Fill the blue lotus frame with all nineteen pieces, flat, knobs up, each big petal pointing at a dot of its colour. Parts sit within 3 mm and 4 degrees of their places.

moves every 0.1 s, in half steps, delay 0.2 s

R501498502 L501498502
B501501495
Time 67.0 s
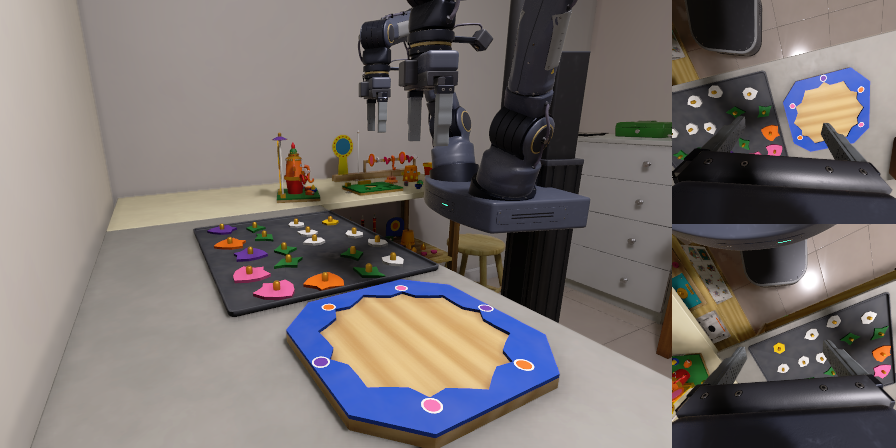C516 R526511513500600500514500401110e563433579 L537512409500600500514500401110e601435449

B504503484
B508505468
R501500502 B512507453
L501498504 B515509440
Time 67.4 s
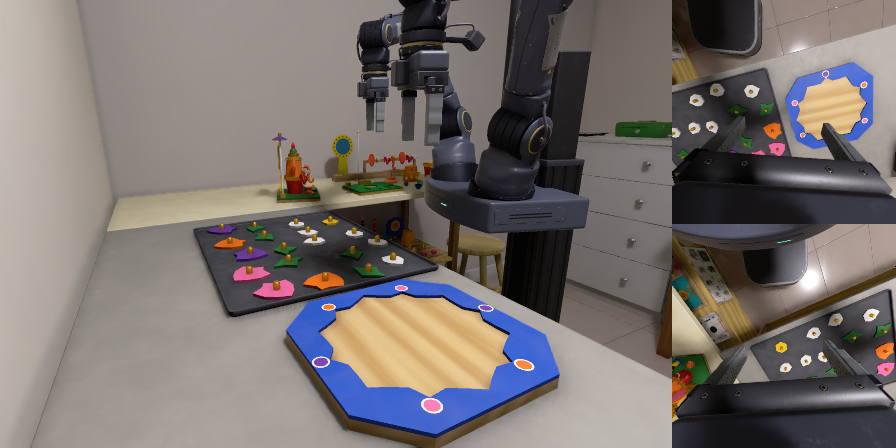C516 R524511516500600500509500400110e564433580 L530512411500600500509500400110e596435449

B517511433
B518511429
B518511428
B517510432
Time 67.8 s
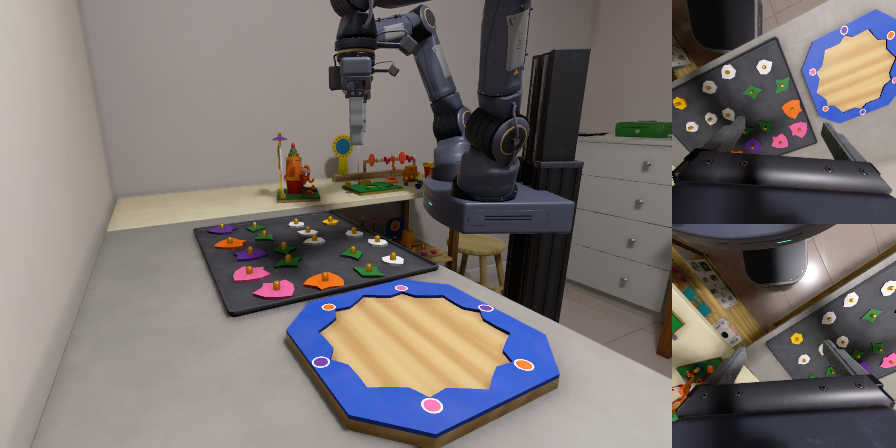C516 R516511527500600500493500400110e566433583 L505512423500600500493500400110e580435449

B515509443
B512507453
B507505469
B504503484
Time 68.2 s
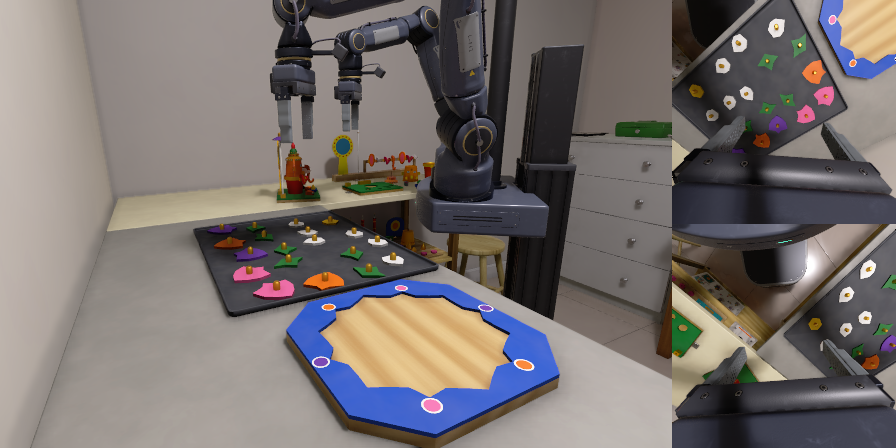C516 R509511542500600500473500404110e570433588 L477512443501600500473500404110e553435454

hold
hold
hold
hold
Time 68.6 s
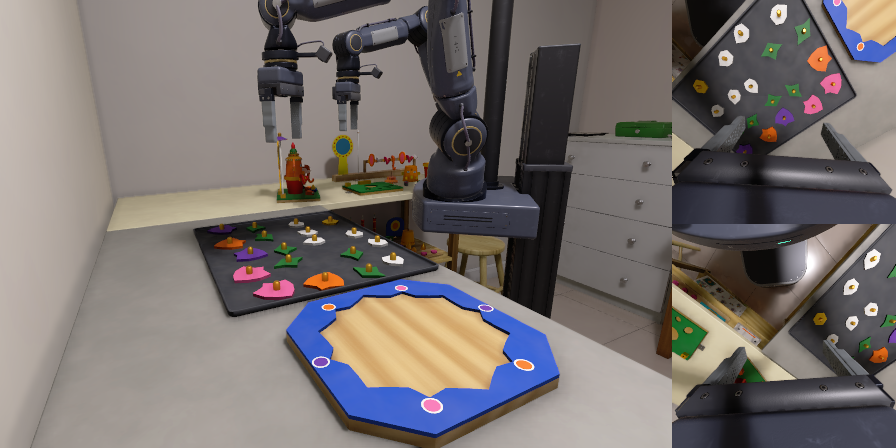C516 R509511544500600500470500404110e571433589 L474512446500600500470500404110e550435455

R512498517 L501516497500494500460
R523496537 L502538493500488500460
R537494559 L504566488500480500460
R544494576 L502586482500474500500
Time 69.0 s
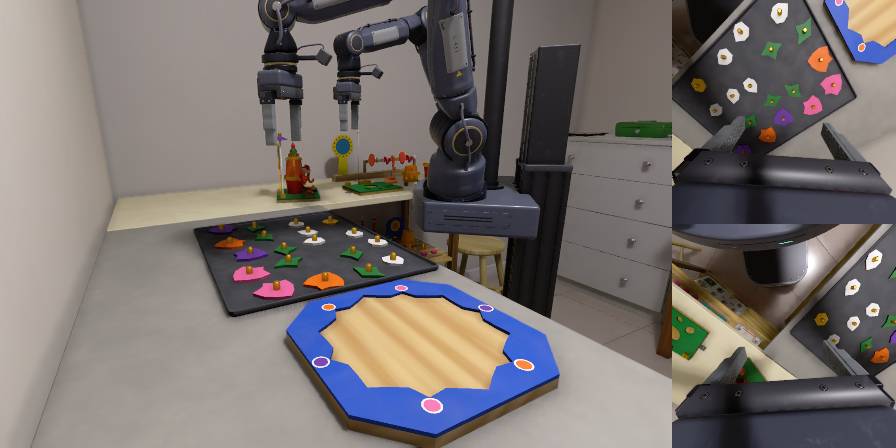C516 R511511548500600500470500404110e574432591 L474516445500600500475500403110e549435455

R550492587 L500598481498470501460
R550492585 L501598483498470501460
R546494573 L501600485501470502460
R536494557 L502598487501470502473
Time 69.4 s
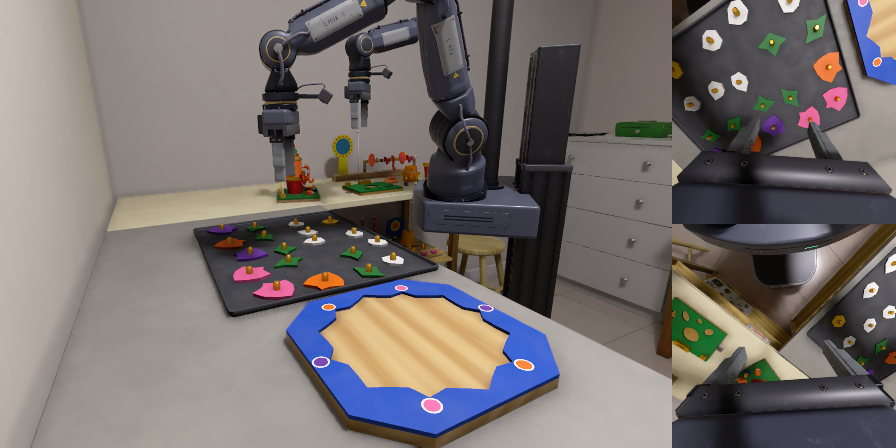C516 R521510564500600500470500404110e588430600 L474536441501600500495500400055e541438454

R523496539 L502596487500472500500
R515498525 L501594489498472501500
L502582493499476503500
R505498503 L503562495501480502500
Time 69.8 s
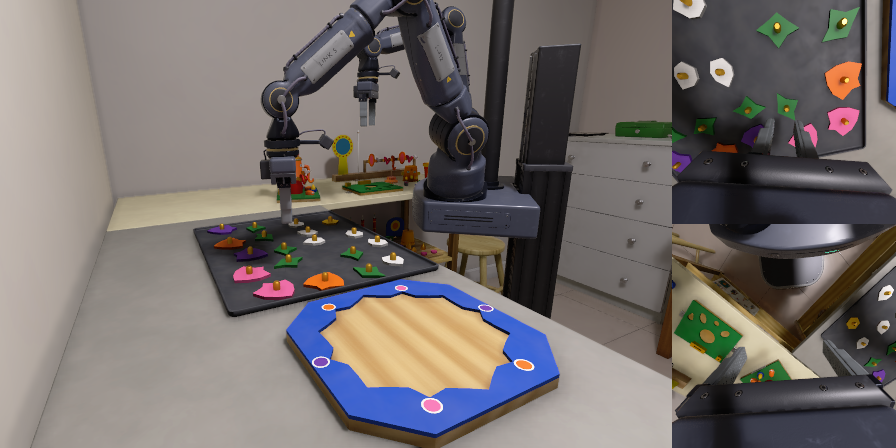C516 R526509573500600500470500404110e596430604 L474557438501600500517500401028e529445452

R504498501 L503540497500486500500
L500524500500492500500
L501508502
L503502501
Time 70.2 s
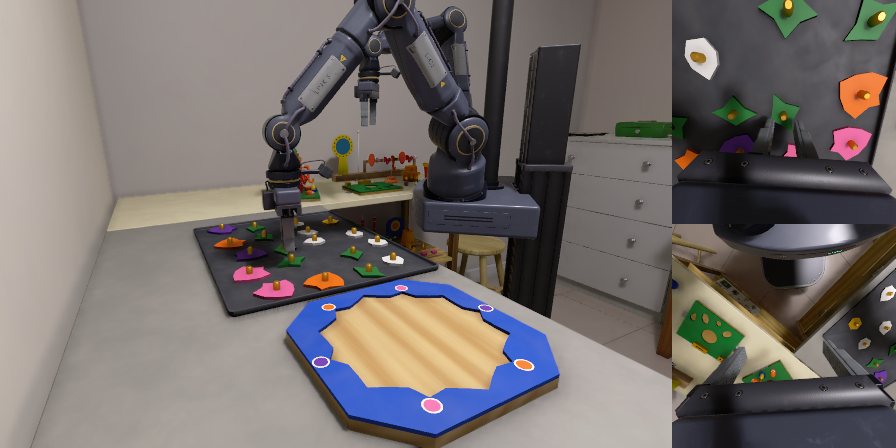C516 R526509574500600500470500404110e596430604 L474568438500600500527500404028e523450451

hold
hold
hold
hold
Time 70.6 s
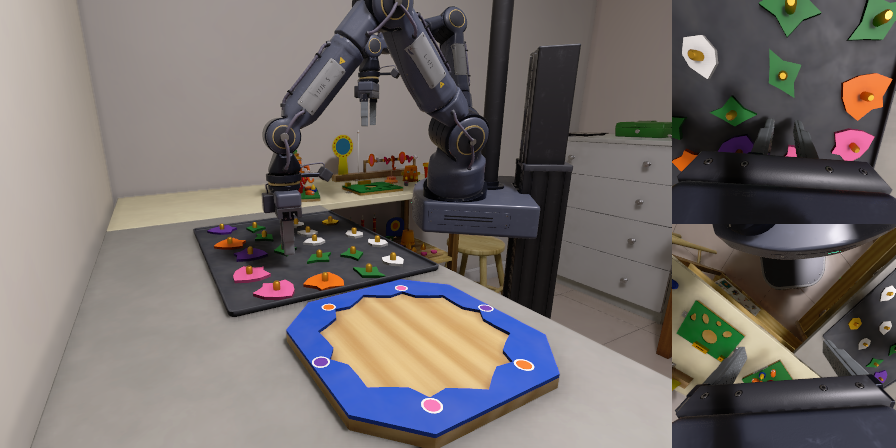C516 R526509574500600500470500404110e596430604 L474568438500600500527500404028e523450451

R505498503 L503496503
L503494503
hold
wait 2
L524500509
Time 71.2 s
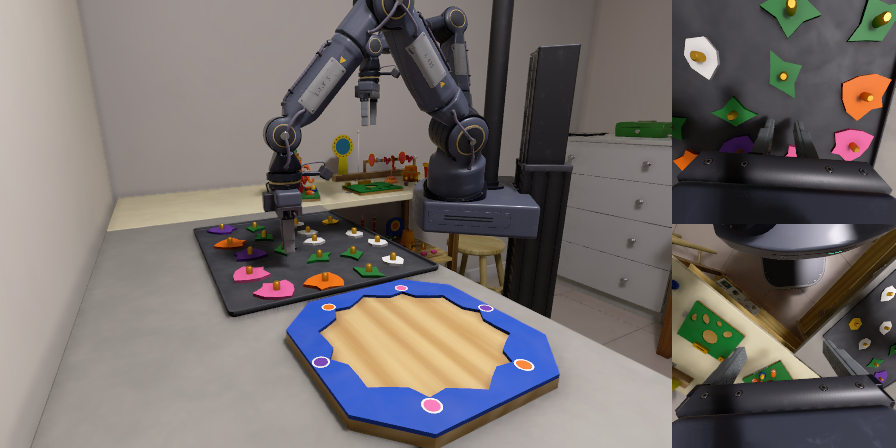C516 R527509574500600500470500404110e596430604 L474568438500600500527500404028e524450451

L546500518
L563498525
L568498528
L554498522
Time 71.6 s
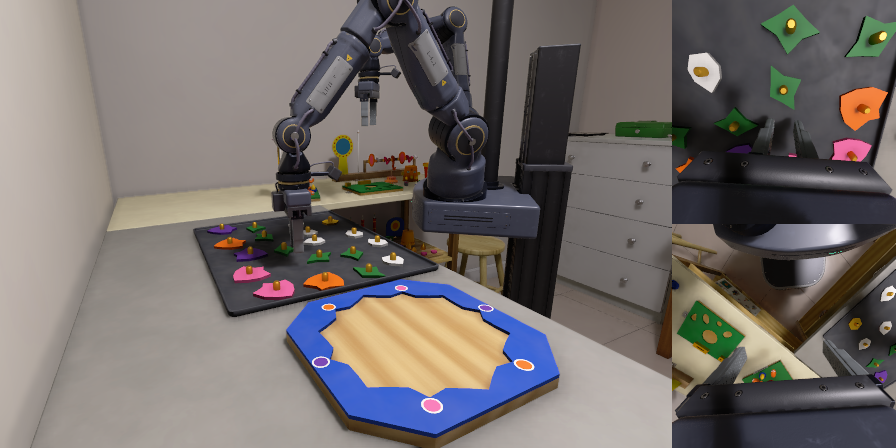C516 R527509574500600500470500404110e596430604 L482568441500600500527500404028e528446452

L535500516
L515500508
hold
hold
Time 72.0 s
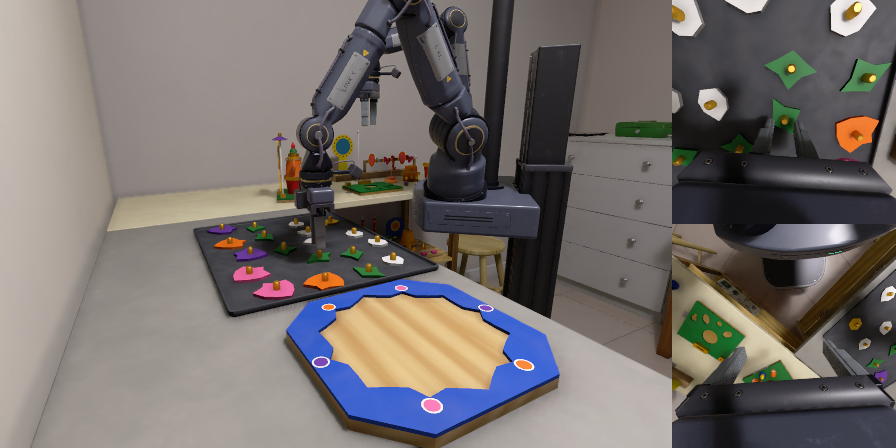C516 R527509574500600500470500404110e596430604 L490568444500600500527500404028e531444453

L502510499
L502524499
L503524501
L503518501
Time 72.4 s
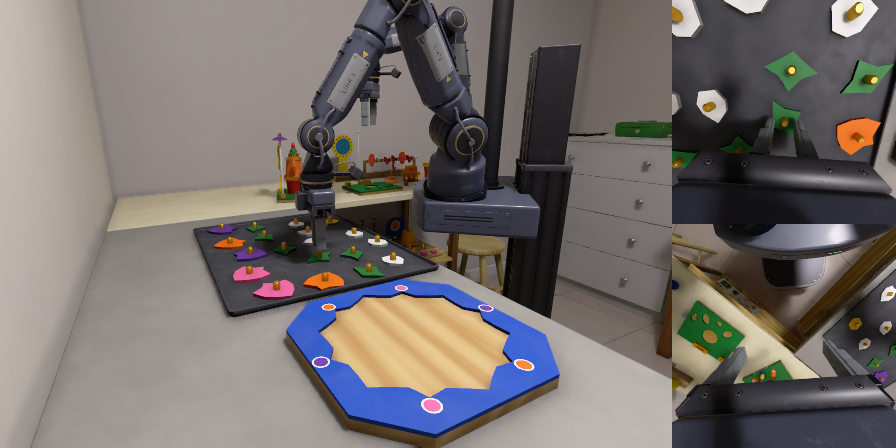C516 R527509574500600500470500404110e596430604 L490570444500600500527500404028e529445453

hold
hold
hold
L502500499498500501472
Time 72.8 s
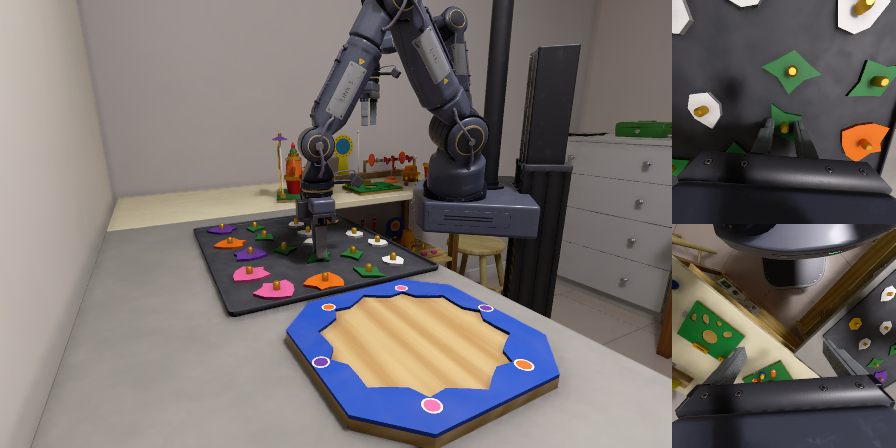C516 R527509574500600500470500404110e596430604 L490573444500600500527500404028e528446452

hold
hold
hold
hold
hold
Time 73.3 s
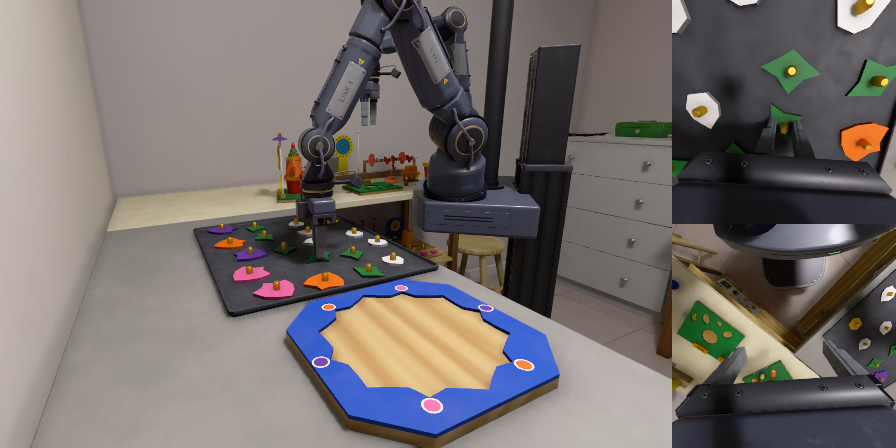C516 R527509574500600500470500404110e596430604 L490573444500600499527499404014e527446453

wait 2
L501480502
L502460499
L509454489500504500500
L514458474500508500500
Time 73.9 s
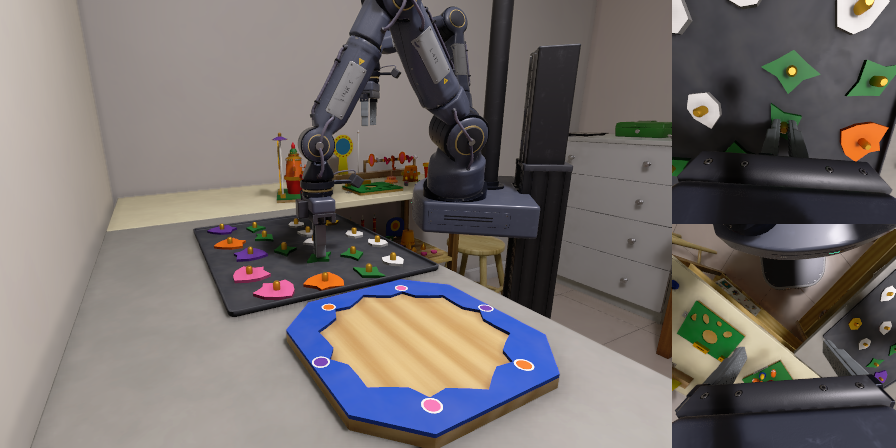C516 R526509574500600500470500404110e596430604 L490572444500600499527499404011e528445453

L522468453500512500500
L529478435500514500500
L537488416500514500500
L542494404500516500500
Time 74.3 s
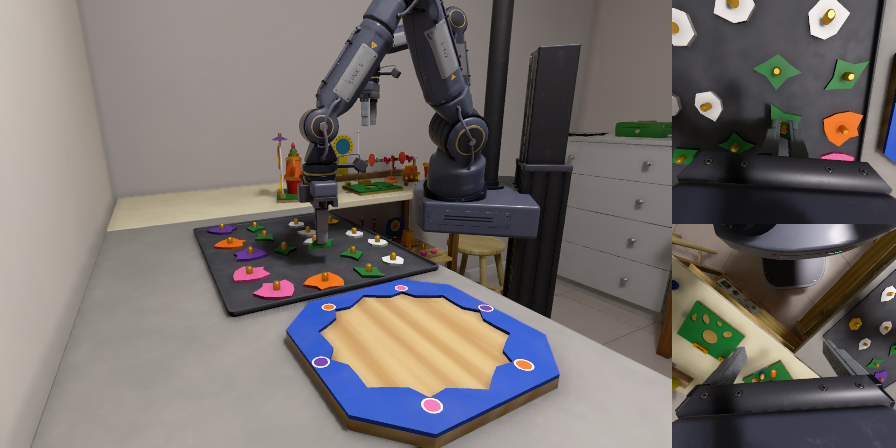C516 R527509574500600500470500404110e596430604 L492564439500600499522499402011e536441452

L544496399500516500500
L544498399500514500500
L544498399498514501500
L545500401498516501500
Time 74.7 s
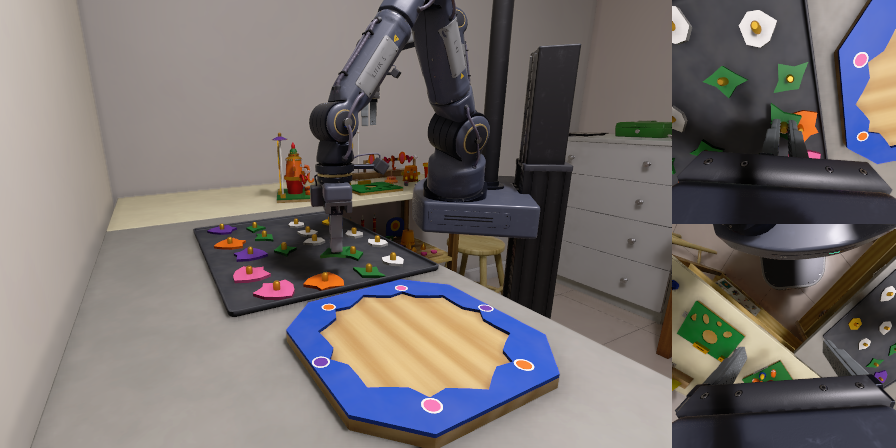C516 R527509574500600500470500404110e596430604 L500562419500600500511500401011e541442446

L542502410498516501500
L535504423500514500500
L525510443500514500500
L520516458498512501500
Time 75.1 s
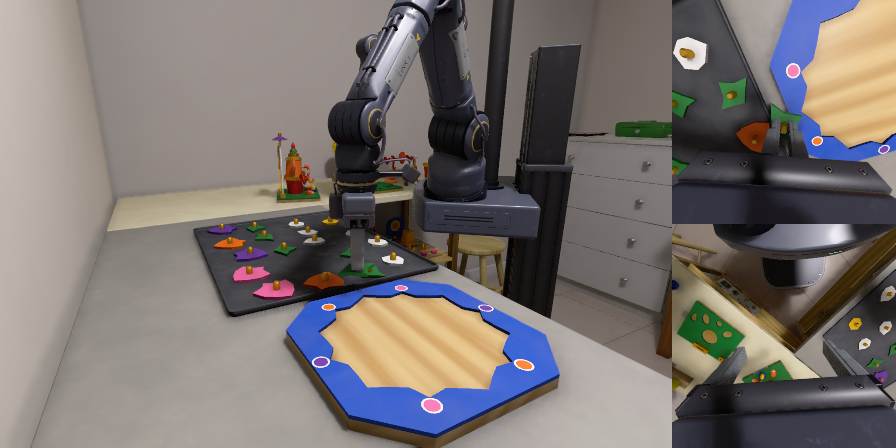C516 R527509574500600500470500404110e596430604 L510563396500600500499500400011e543447437

L514520474498508501500
L508520487500506500500
L505512496
hold
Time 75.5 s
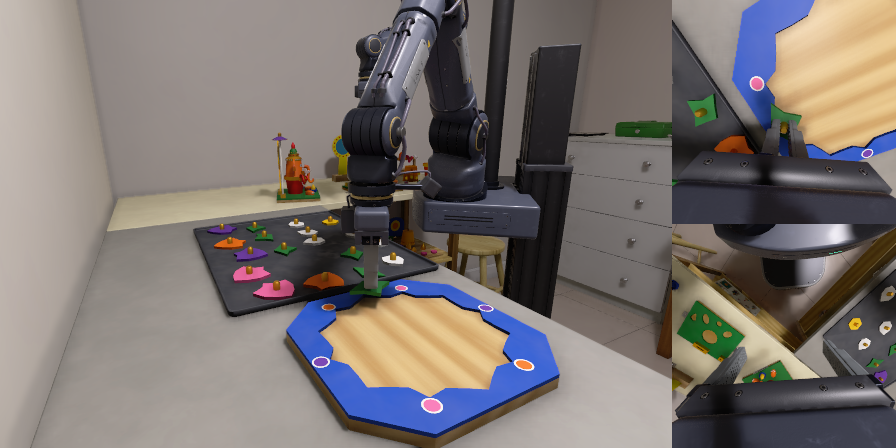C516 R527509574500600500470500404110e596430604 L513566388500600500491500400011e542451433

L501498502498500501500
L501498502
hold
L503498501
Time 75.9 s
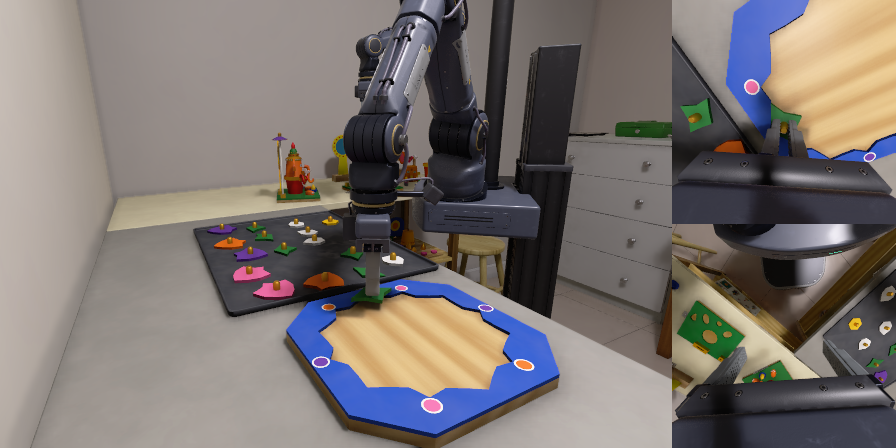C516 R527509574500600500470500404110e596430604 L513568387500600499490499400011e542451432

L502502499
L502506499
L500510500
L501510502
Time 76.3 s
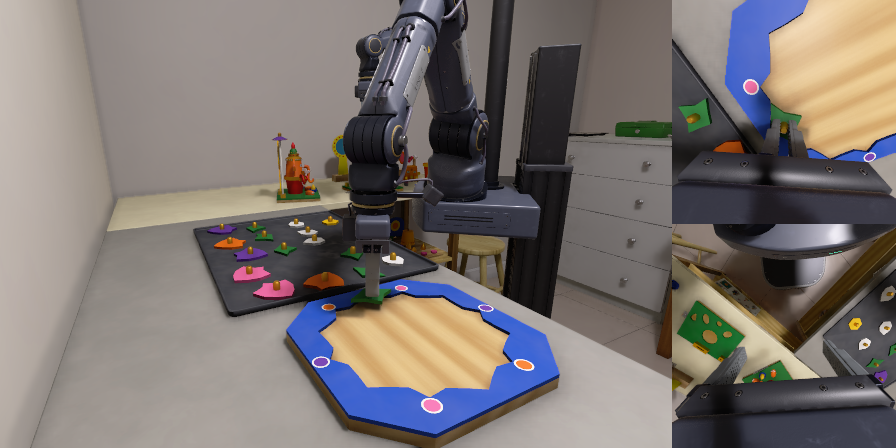C516 R527509574500600500470500404110e596430604 L513568387500600499490499400011e542451432

L503508501
L503504503
L501502504
L499500504
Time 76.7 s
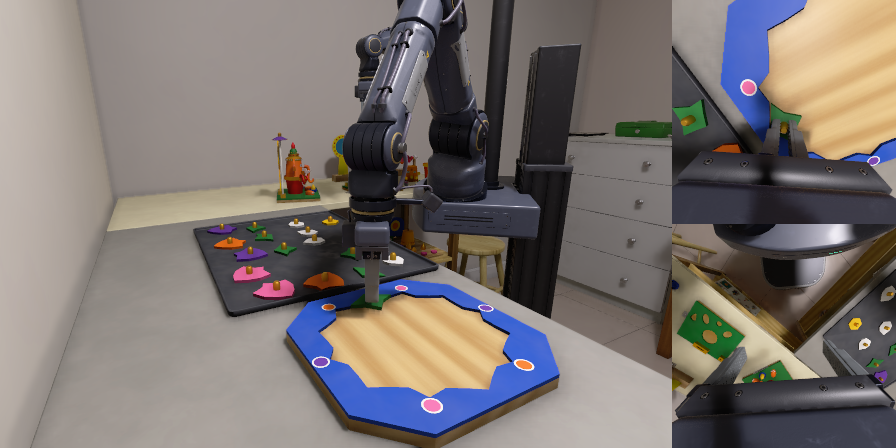C516 R526509574500600500470500404110e596430604 L513571387500600499490499400011e541453431

hold
hold
hold
L501498502500500500517
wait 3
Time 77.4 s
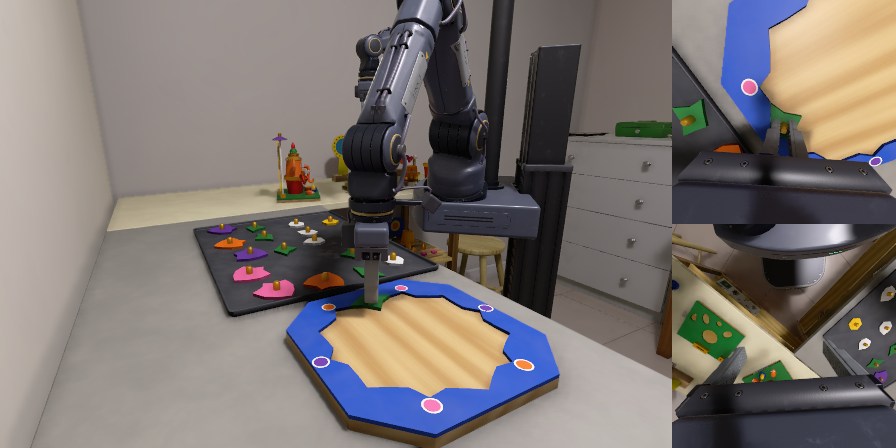C516 R527509574500600500470500404110e596430604 L513571388500600499490499400011e540453431

hold
L503498501
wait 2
L503486501
L503472503500498500500
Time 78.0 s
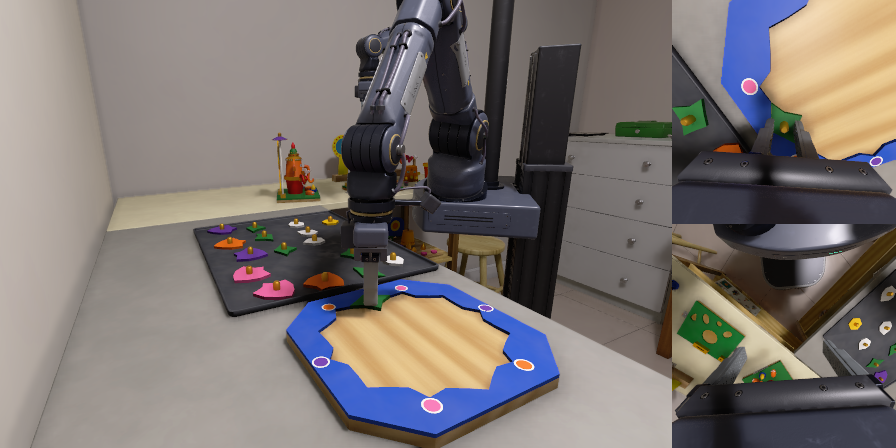C516 R527509574500600500470500404110e596430604 L513571388500600499490499400028e540453431

L503466514498490501500
L504468530500482500500
L506476549500474500500
L506482568500468500500
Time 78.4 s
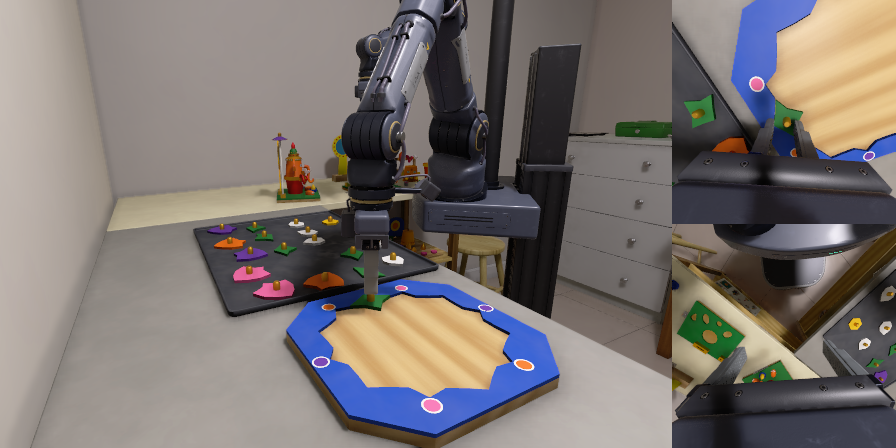C516 R527509574500600500470500404110e596430604 L513566389500600499495499400028e542450434

L506490587500466500500
L505494597502466499500
L508500592503466501500
L508504580501466502500
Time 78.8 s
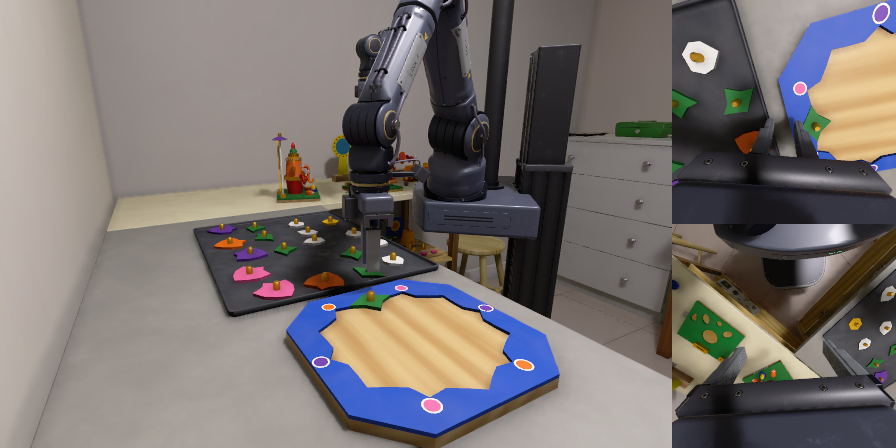C516 R527509574500600500470500404110e596430604 L514563407500600499521499402028e545442443

L505510559500468500500
L503514546502472499500
L503518527502480499500
L503518516500486500500
